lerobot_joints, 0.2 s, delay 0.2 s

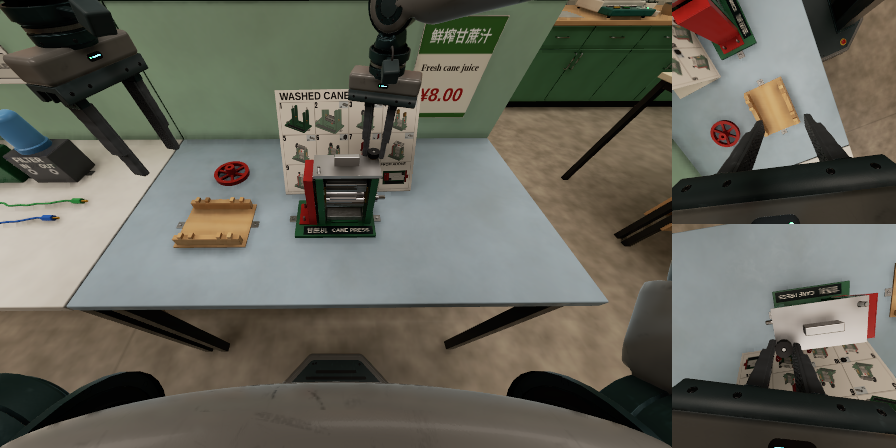R joints 125 21 -119 97 121 -73 78, 598 -92 1056, 0 0 -100, 27 96 0, 28. L joints 136 58 -114 116 118 -94 129, 479 331 1130, 0 0 -100, -97 26 0, 69. Torso joints 662. Base. Head 0 52. Camera 130 1 1379, 61 0 -80, 0 -100 0
{"right_j1.pos": 124.6, "right_j2.pos": 21.5, "right_j3.pos": -119.1, "right_j4.pos": 97.0, "right_j5.pos": 120.8, "right_j6.pos": -73.5, "right_j7.pos": 78.4, "right_grip.pos": 22, "left_j1.pos": 135.8, "left_j2.pos": 57.7, "left_j3.pos": -114.0, "left_j4.pos": 116.1, "left_j5.pos": 117.7, "left_j6.pos": -94.3, "left_j7.pos": 129.4, "left_grip.pos": 54, "t1.pos": 661.7, "forward.pos": 0.0, "left.pos": 0.0, "turn_left.pos": 0.0, "pan.pos": 0.0, "tilt.pos": 52.5}

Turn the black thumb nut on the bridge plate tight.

{"right_j1.pos": 131.1, "right_j2.pos": 17.1, "right_j3.pos": -129.6, "right_j4.pos": 97.0, "right_j5.pos": 128.9, "right_j6.pos": -66.0, "right_j7.pos": 130.2, "right_grip.pos": 0, "left_j1.pos": 135.8, "left_j2.pos": 57.8, "left_j3.pos": -114.0, "left_j4.pos": 116.1, "left_j5.pos": 117.6, "left_j6.pos": -94.3, "left_j7.pos": 129.4, "left_grip.pos": 54, "t1.pos": 662.3, "forward.pos": 0.0, "left.pos": 0.0, "turn_left.pos": 0.0, "pan.pos": 0.0, "tilt.pos": 52.5}
